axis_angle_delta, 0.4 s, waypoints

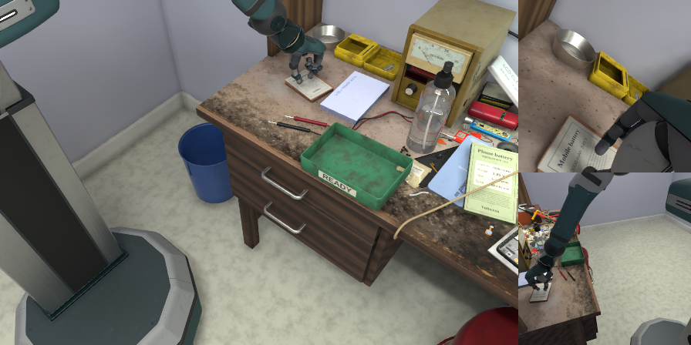R 272 653 35, -1 0 -100, 34 94 0, 10, tips 16 26 123, 17 58 122, 6 45 63. Camera 768 -56 685, -45 46 -76, 75 66 -5

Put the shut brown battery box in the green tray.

position: 0.0 0.0 0.4; rotation: -0.95 0.32 0.05 0.1; gripper: 0.7; thumb: -0.1 0.4 0.2; index: -0.1 0.0 0.3; middle: 0.0 -0.1 1.1
